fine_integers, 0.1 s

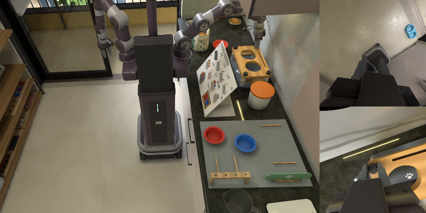R 152 -732 134, 1 -17 -98, -99 15 -4, 29. L 241 365 51, 0 0 -100, 64 -77 0, 36. Base. Camera -1317 -25 1260, 64 1 -77, -4 -100 -4
15243,-73232,13354,19701,-23051,2142,2929,24086,36477,5104,29544,10660,73,3643,0,0,0

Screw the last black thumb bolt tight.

15339,-73084,13233,13768,-27587,2517,2622,24126,36513,5079,29543,10660,53,3643,10,3,2
